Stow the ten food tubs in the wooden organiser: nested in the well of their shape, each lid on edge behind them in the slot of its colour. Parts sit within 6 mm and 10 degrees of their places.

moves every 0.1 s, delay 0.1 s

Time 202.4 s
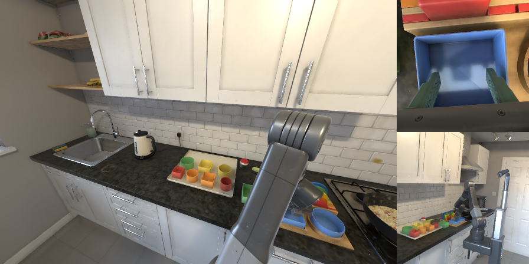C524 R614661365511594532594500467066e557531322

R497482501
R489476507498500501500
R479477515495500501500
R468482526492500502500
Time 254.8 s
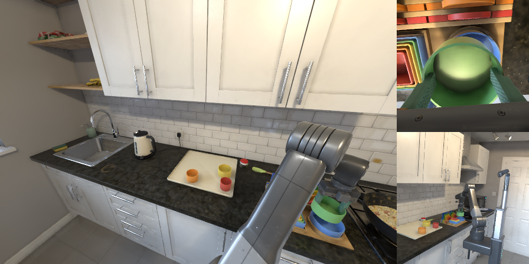C524 R649640354500600500595501468079e571539322

R506512495
hold
hold
hold
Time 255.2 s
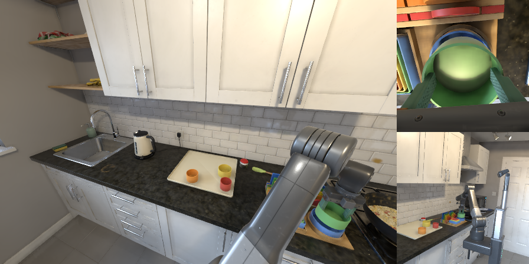C524 R652645352500600500595500468079e576542322

hold
hold
R497499500
hold
R497499500
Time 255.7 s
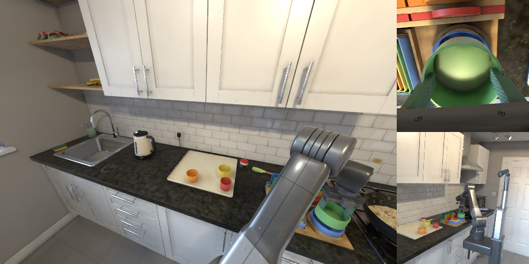C524 R652645352500600500595500468079e575542322

hold
hold
hold
R499504499501500500500
R499510499
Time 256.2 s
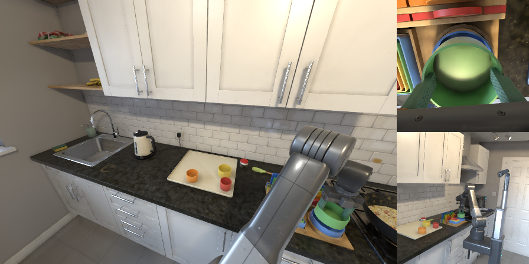C524 R651645352500600500595500468079e575542322

R499514499
R499514500
R498518500
R498522499
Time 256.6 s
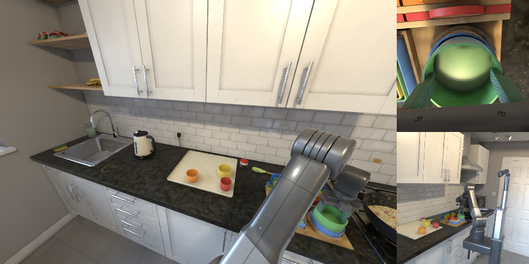C524 R652651352500600500595500468079e577544323

R499522499
R499518499
R499510499
hold
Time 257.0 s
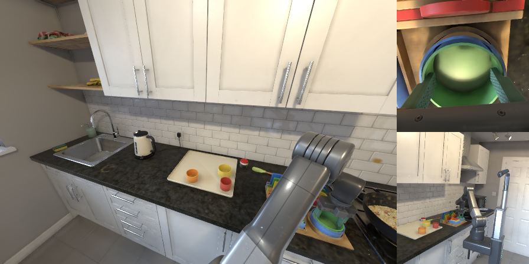C524 R651660352500600500595500468079e580547325

hold
hold
R498499500500500499490
R498499500500500499490
R499499500500500500490
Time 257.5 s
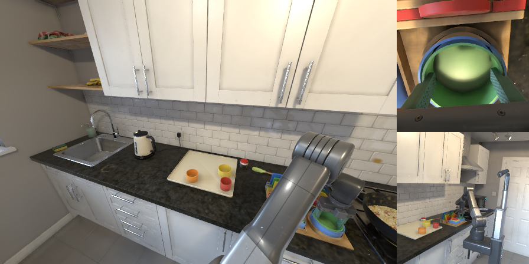C524 R651661352501600500595499468079e580548325

hold
R499499499
R498499499500500500490
R498498499500500500483
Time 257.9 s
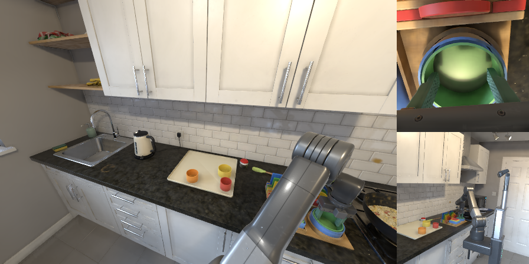C524 R651661352500600500595500468063e580548325

hold
hold
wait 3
R499489499
R497479501
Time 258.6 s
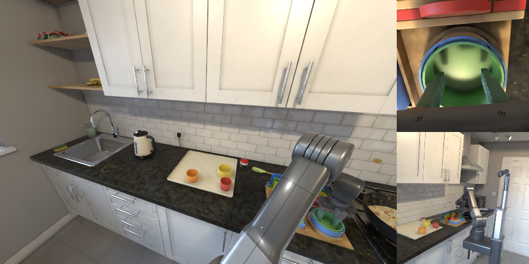C524 R651660352500600500595500468052e580548325

R487473509
R474474518
R462478529
R453482536
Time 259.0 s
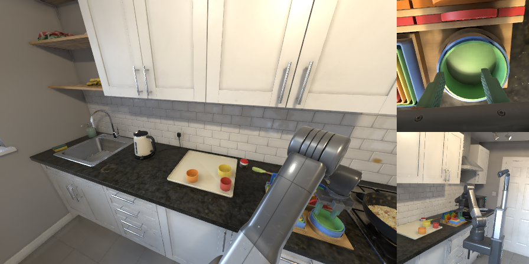C524 R646651356500600500595500467052e574542325

R449486540
R449488541
R449490542
R449491542
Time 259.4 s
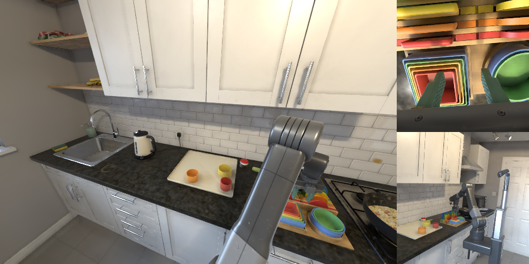C524 R626645373501600500595499468052e560536329

R448492542
R448492542
R449492542
R449492542
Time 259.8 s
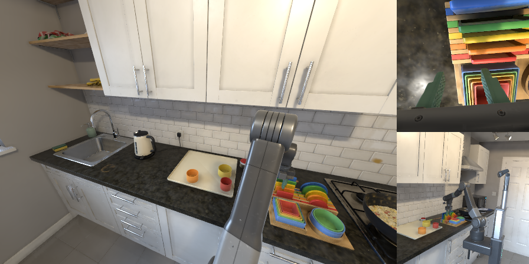C524 R605642391501600500595499467052e549534335

R449493542
R449494542
R449494543
R449495542
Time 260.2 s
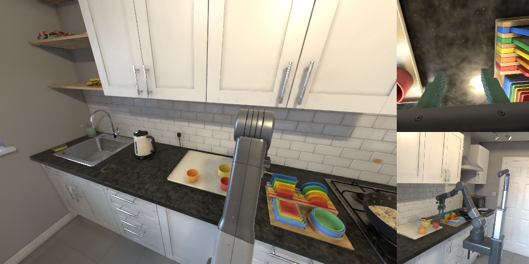C524 R583639409501600500595499467052e538535341

R449495542501501501500
R450495541
R453497537
R458499532
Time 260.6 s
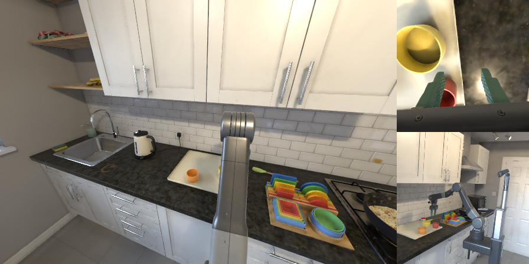C524 R562637427501600500594499466052e529539349

R468503524
R479506516
R490505507
R497502501
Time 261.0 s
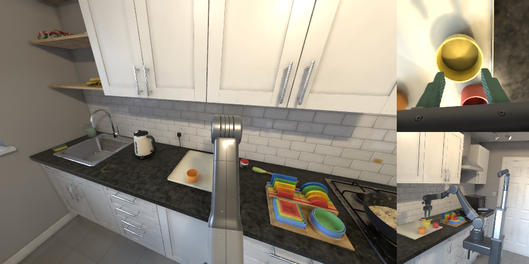C524 R548638438501600500594499467052e523544356

R500499499
hold
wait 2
R501499499
R502500498
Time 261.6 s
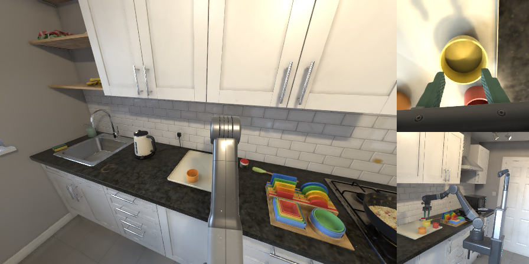C524 R547639439500600500594500467052e523544356

hold
hold
hold
R500511499
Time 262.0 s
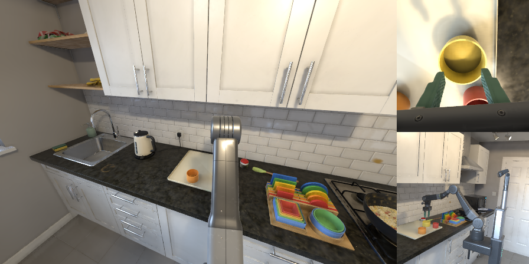C524 R548639439500600501594500467052e523544356

R500524499
R499533499
R499533498
R500528498
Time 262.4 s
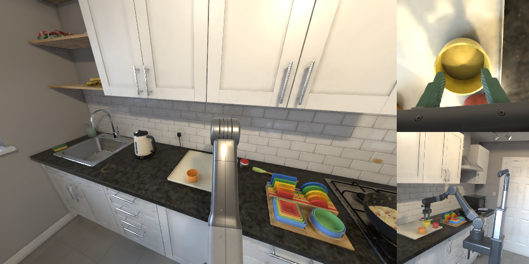C524 R547649439500600500594500467052e523547359

R500520499
R500511499
hold
hold
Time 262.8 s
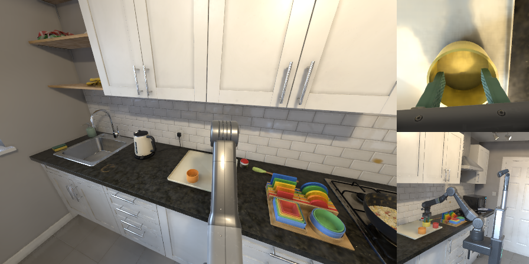C524 R547657439500600500594500467052e523550362

hold
R500499499500500500517
hold
hold
hold
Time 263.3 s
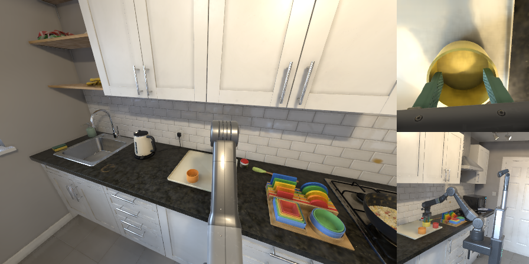C524 R547657439500600500594500467067e523550362

hold
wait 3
R500489499
R501478498
R508469492
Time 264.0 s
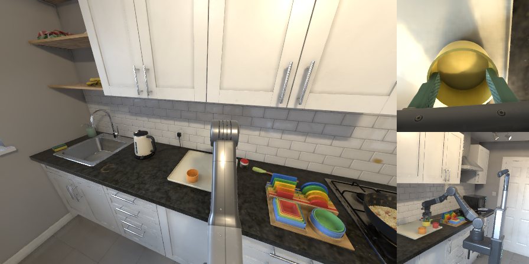C524 R547654439500600500594500467066e523550362

R518466483
R531466472
R540469463
R547474458
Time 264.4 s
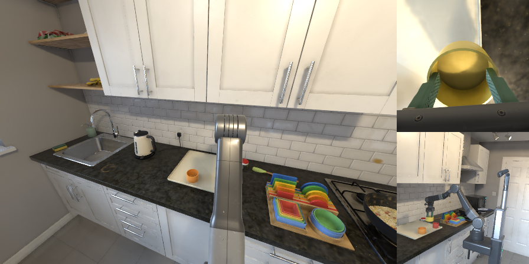C524 R557641430500600501594500467066e526542354

R550479456
R551484455
R551487454
R552490454
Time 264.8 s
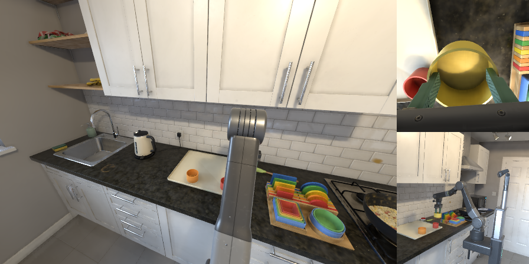C524 R578633412500600501594500467066e534534341

R552493455
R553495455
R553497455
R553499455
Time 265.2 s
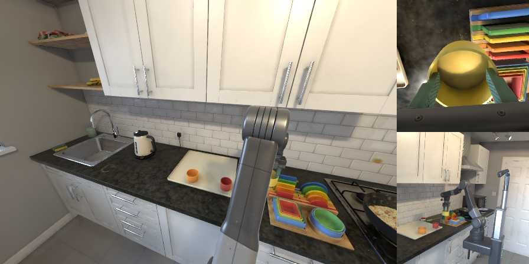C524 R600630393500600501594501467066e543530332

R552501456
R553504456499499499500
R553507456
R552510457
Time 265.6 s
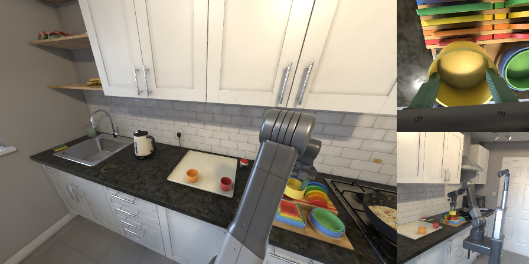C524 R623631374500600500595500468066e554531326

R551513458
R547516461
R541518466
R529518476
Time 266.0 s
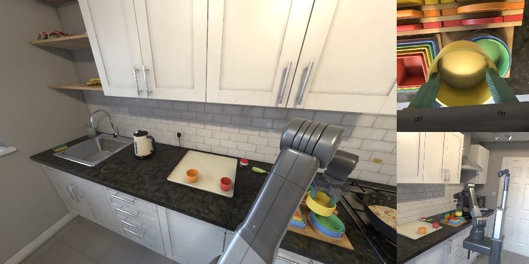C524 R644638357500600500595501468066e567537323

R519516485
R508510493
R502503497
hold
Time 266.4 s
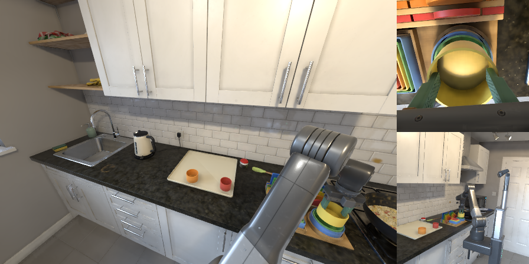C524 R652644352500600500595500468066e575542322

hold
hold
hold
R497498500
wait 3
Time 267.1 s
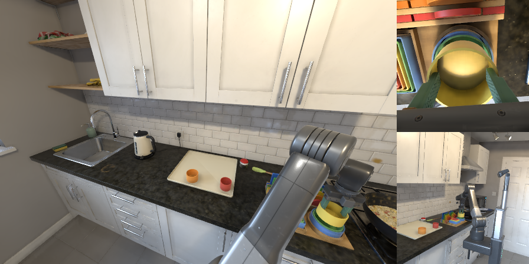C524 R651643352500600500595500467066e575541322

R499505499
R498511499501500500500
R498514499
R499514499
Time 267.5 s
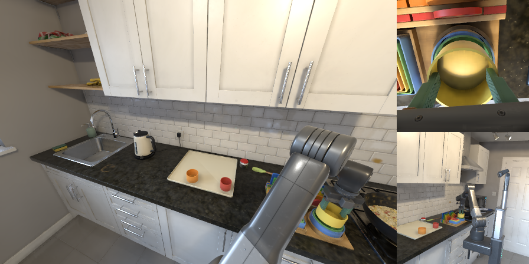C524 R651646352500600501595500468066e575542322

R499518499
R499523499
R499523500
R499518500
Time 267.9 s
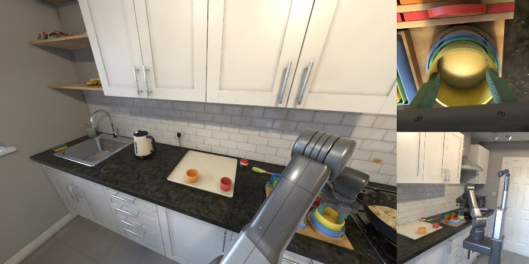C524 R651654352500600501595500467066e578545324

R498510499
hold
hold
hold
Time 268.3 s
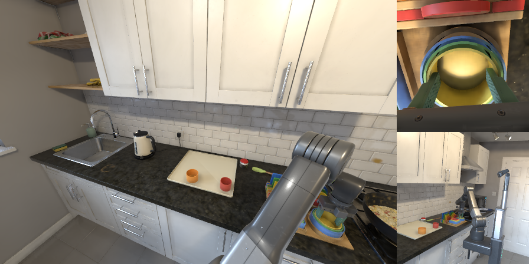C524 R651660352500600501595500468066e580547325

R499499500500500500490
R499499500500500500490
R499499500500500499490
hold
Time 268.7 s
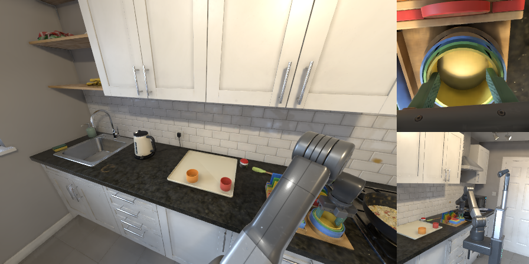C524 R651660352500600501595500467066e580547325

R499499499500500500483
hold
R499499499
hold
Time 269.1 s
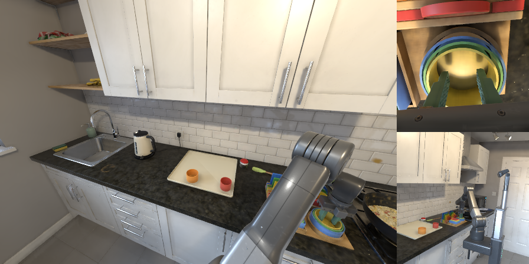C524 R651660352500600501595500467039e580547325

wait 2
R499489500
R496479501
R484475506500499500500
R469478512500497500500
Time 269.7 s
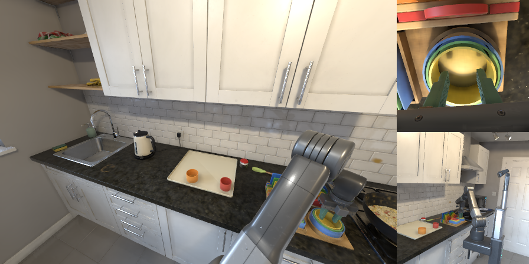C524 R651655352500600501595500467039e578545324

R455481519500496500500
R445485524500496500500
R441489527500495500500
R440491527500495500500
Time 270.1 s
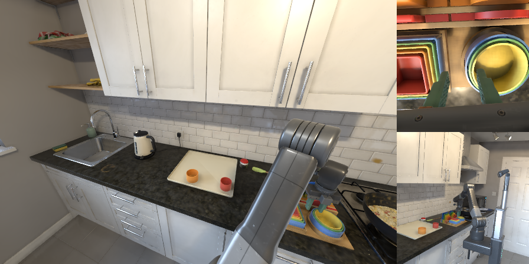C524 R634648360501600501596500472039e565537325

R439492527500495501500
R439492527500494501500
R439492527500494500500
R439493527500494500500
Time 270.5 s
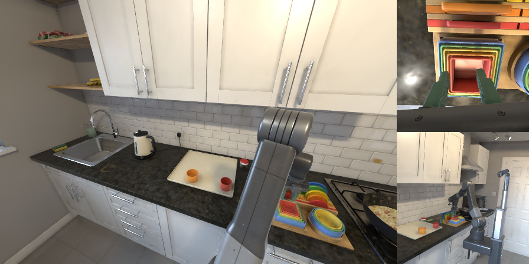C524 R609644372500600500598500480039e550530326

R439493527500494501500
R440493527501494501500
R440494527501494501500
R439494527500494501500
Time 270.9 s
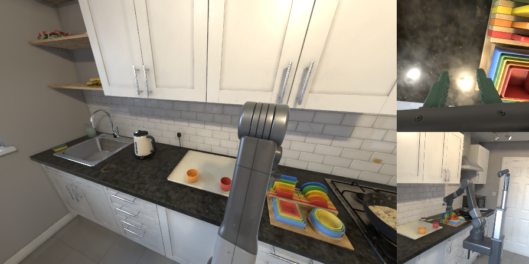C524 R584642384501600500599499489039e537526326

R440494528500494501500
R440494528500494500500
R440494528500495500500
R440494528501495501500
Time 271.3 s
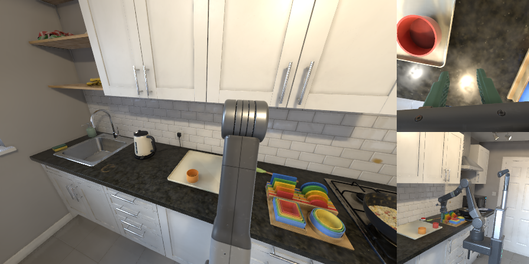C524 R558639396501600500600499498039e526525328

R440495528501494501500
R440495528500494501500
R440496528500494501500
R440496528500494501500
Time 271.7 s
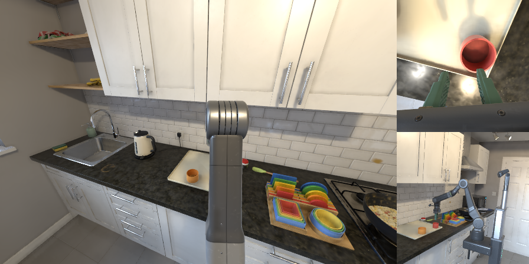C524 R533637408501600500600499506039e516527332

R440497527500495501500
R441498526500495500500
R446500524501495500500
R453501522501496501500
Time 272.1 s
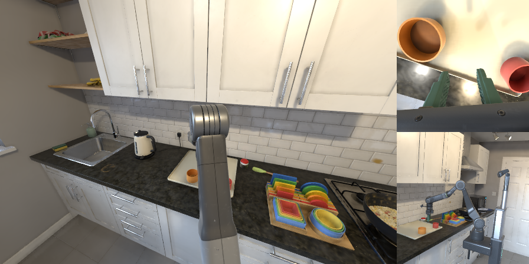C524 R507636419501600500599499514039e505531339

R465505516500497501500
R476508510
R488505504
hold
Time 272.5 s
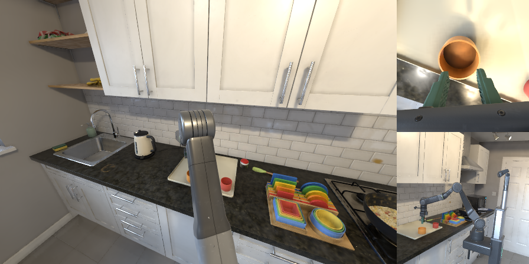C524 R491639427501600500598499518039e498536345

R501499499
hold
hold
hold
R502499498
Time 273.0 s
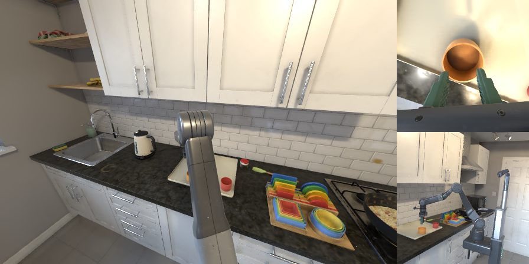C524 R490639427500600500598500518039e497537346

R503499498
hold
hold
hold
R500512498
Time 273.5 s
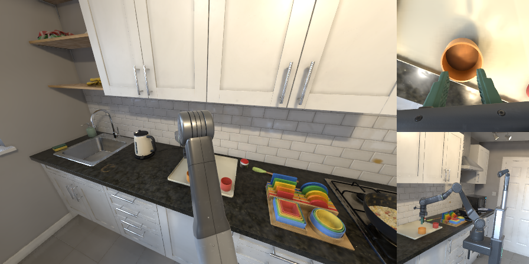C524 R491639427500600500598500518039e497537346

R500525498
R500532498500499500500
R500531499
R500528498
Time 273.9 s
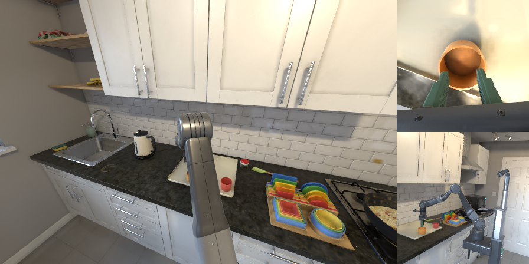C524 R490648427500600500598500518039e496539349

R501521499
R501511499
hold
hold
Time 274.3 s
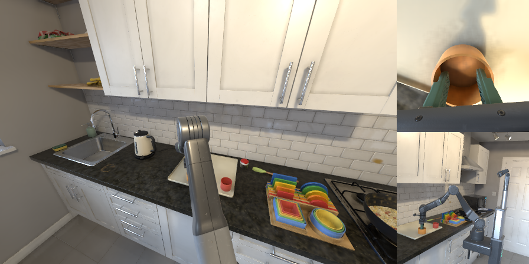C524 R490657427500600500598500519039e495543353

R500499498501500500517
hold
R501499499
hold
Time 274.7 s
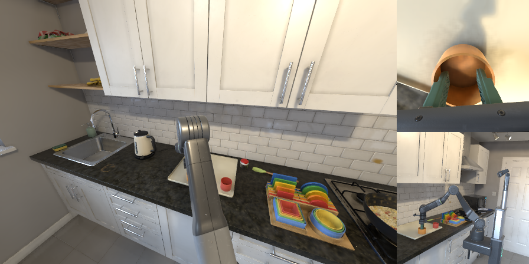C524 R490657427500600501598499519039e495543353

hold
hold
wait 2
R501489499
R503479498
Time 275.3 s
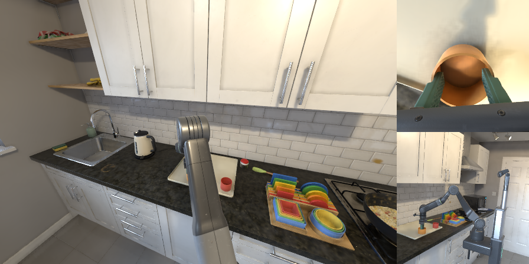C524 R490657427501600500598499519054e495543353

R511472493500501500500
R523472487500502500500
R539473481500504500500
R551477476500505500500
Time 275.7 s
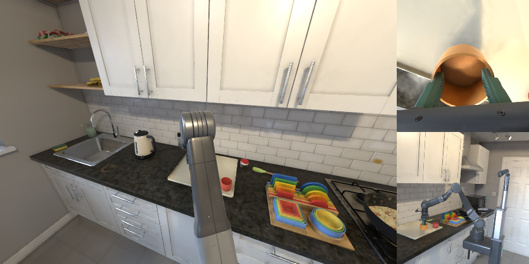C524 R497646424500600501599499517054e499537347

R558482473500505500500
R560486472500505500500
R561489471500505500500
R561491470500506500500
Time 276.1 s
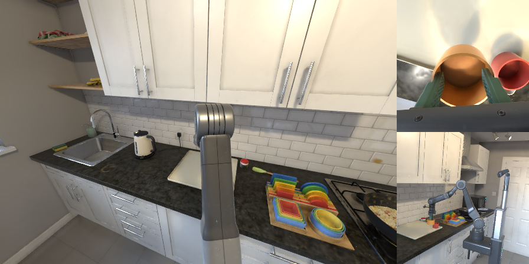C524 R521639413500600501600500509054e510529337

R561492470499506499500
R561494470499506499500
R561495471500506500500
R562495471500506500500
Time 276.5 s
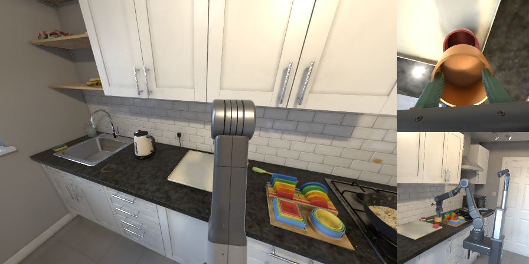C524 R547636401500600500600500501054e520525329

R562496470500506499500
R562498470500506499500
R561498470500506499500
R561499471499506499500
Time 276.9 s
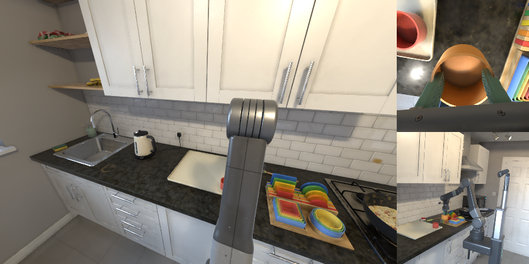C524 R573635388500600501600501492054e530524324

R561499471499506499500
R562500471500506499500
R562501471500506500500
R562502471500506500500
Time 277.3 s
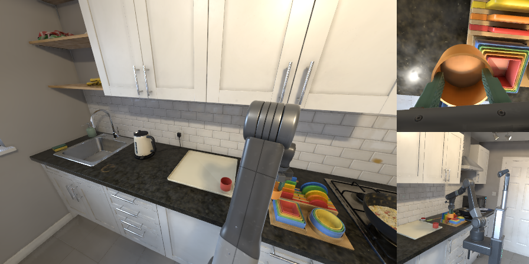C524 R599635376500600501599500483054e541525322

R561503471499506499500
R561504471499505499500
R561505471500505499500
R560506471500505499500
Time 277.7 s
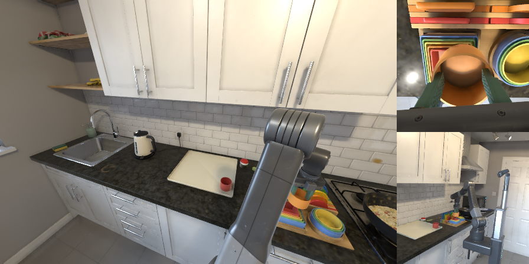C524 R625637364499600500597501475054e555530322

R555507474500505499500
R547509477500505499500
R535511483
R523511488500502499500
